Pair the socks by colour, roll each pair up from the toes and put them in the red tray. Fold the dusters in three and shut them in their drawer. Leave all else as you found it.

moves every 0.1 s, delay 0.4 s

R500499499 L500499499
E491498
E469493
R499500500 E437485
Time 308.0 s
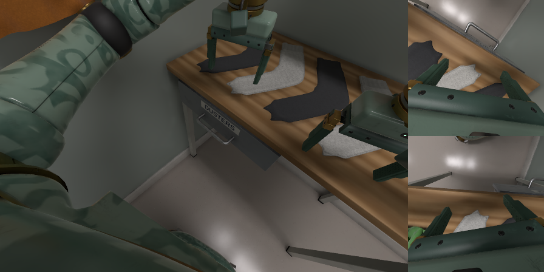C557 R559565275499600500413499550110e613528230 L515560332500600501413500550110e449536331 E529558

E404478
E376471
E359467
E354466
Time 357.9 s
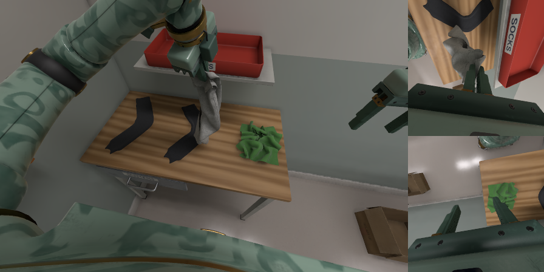C554 R592569301497600500401498515069e625510238 L497558338521591537545458579006e423544319 E511554

R477501495495515510500e500503503
R474500494494517511500e500503503
R471499494492519512500e500502503
R468497493490522513500e499501504
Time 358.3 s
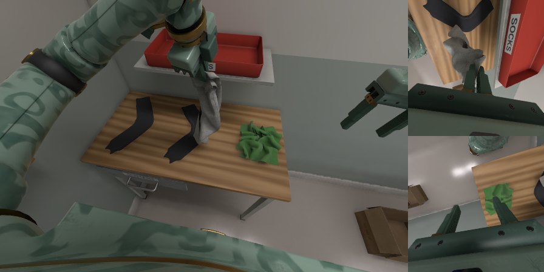C554 R585570301487599497405489530069e625510239 L497558338521591537545458579006e423544319 E511554

R465494493488524514500e499502504
R463492493485526515500e500504504
R462490494482528516500e500504504
R461487495479529516500e499504506
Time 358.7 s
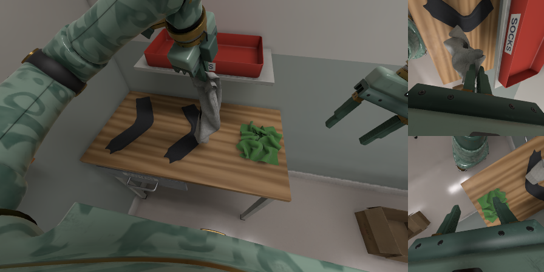C554 R573569298469595491420479556069e624510241 L497558338521591537545458579006e423544319 E511554

R460484495475530516500e499504506
R460480496471531516500e499504506
R461477498467532516500
R462474501463532516500
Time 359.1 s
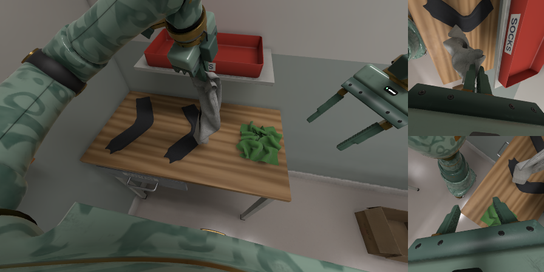C554 R558565296444582486453483587069e624512243 L497558338521591537545458579006e423544319 E511554

R465471504459531516500
R468469507455530516500
R470468510451529515500
R474468513447527515500
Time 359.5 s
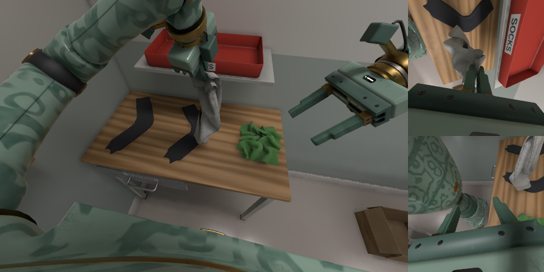C554 R541556296420558483496523597069e623514246 L497558338521591537545458579006e423544319 E511554

R478469517444525516500
R482471521442522517500
R486473524439520517500e499508506
R490477527437517517500e499509506
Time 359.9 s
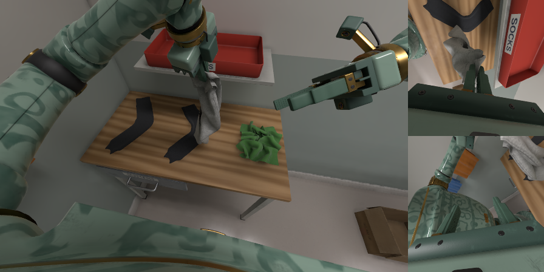C554 R529543300404527489517582555069e623516249 L497558338521591537545458579006e423544319 E511554

R493482529436514519500e499511507
R496487531435512520500e499509506
R499493531434510520500e498510507
R500499531434508521500e498510506
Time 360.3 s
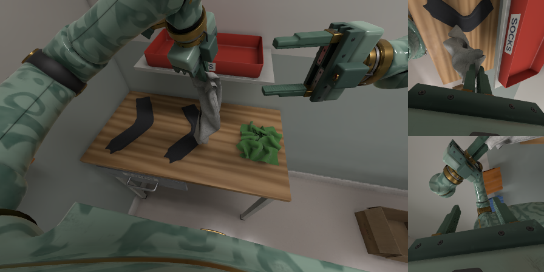C554 R523531310400498506497595468069e622518252 L497558338521591537545458579006e423544319 E511554

R502503530436507523500e499510506
R502510528436506524500e499509506
R502513525438505524500e498508505
R502517521439504525500e498508505
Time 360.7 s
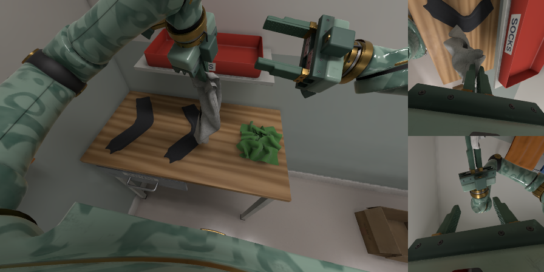C554 R523529324406484529468525409069e621522256 L497558338521591537545458579006e423545319 E511554

R502520517441503525500e499509504
R500524514443503525500e498510505
R499525511445503525500e499509504
R498524507448503524500e498508504
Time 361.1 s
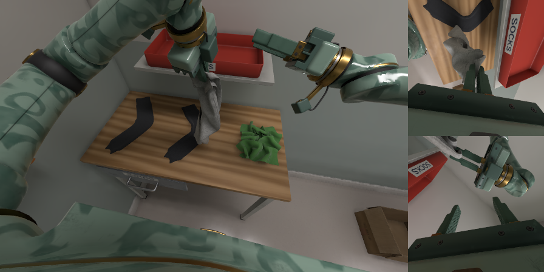C554 R524534335414485549472433431069e620526258 L497559338521591537545458579006e423545319 E511554

R497526504451503523500e498508504 L499500499
R497523501454503522500e498507503
R496523498457503520500e497507504
R495521496460503518500
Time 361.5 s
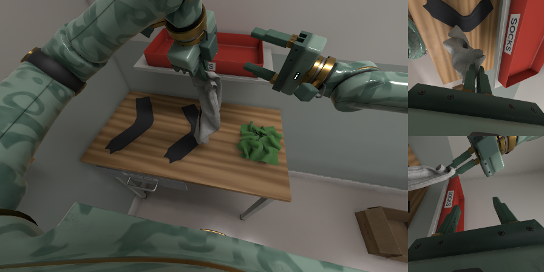C554 R523544339419498559506400504069e619528260 L497558338521591536545458579006e423544319 E511554

R495519495463503517500
R495516494466503516500
R494514493469503514500
R494512493473502512500
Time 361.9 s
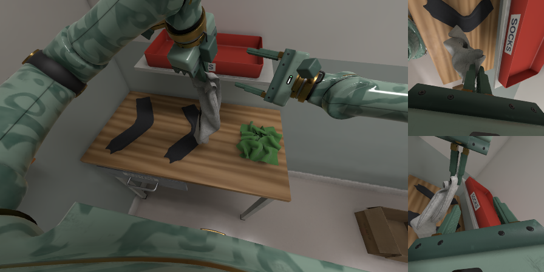C554 R522554339420510560536428560069e618532261 L497558338521591537545458579006e423545319 E511554

R495510494477502510500
R497508494481502508500
R497506494485501506500
R497505495489500504500
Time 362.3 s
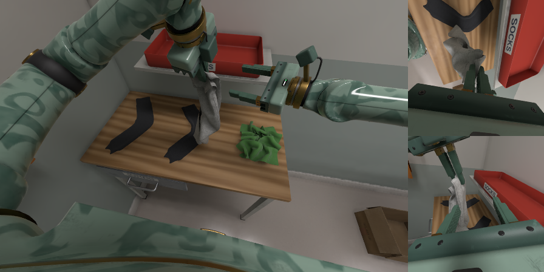C554 R519561337419518556550472582069e618534262 L497558338521591537545458579006e423544319 E511554

R498503497493500503500
hold
hold
R500500500500500500500
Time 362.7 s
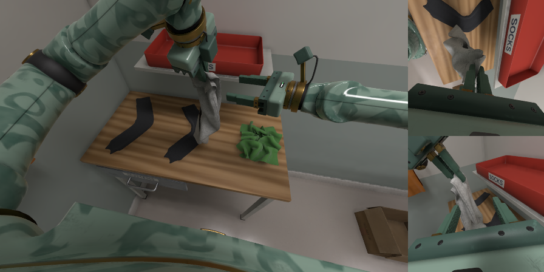C554 R518564335418522552553497585069e617535263 L497558338521591537545458579006e423544319 E511554

hold
hold
L502500501500500498500
L505501503500500497500
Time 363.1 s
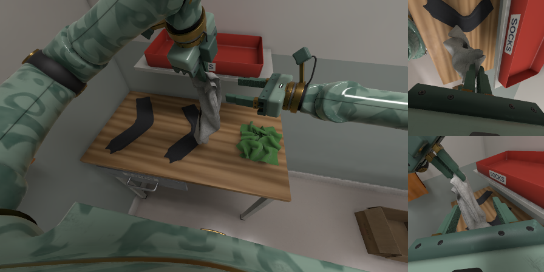C554 R518564335418523552553500585069e617536263 L497558338521591537545458579006e423544319 E511554

L509502505500501496500e508517499
L511502507499501494500
R500499499 L513502507499501492500
L514502506499501492500
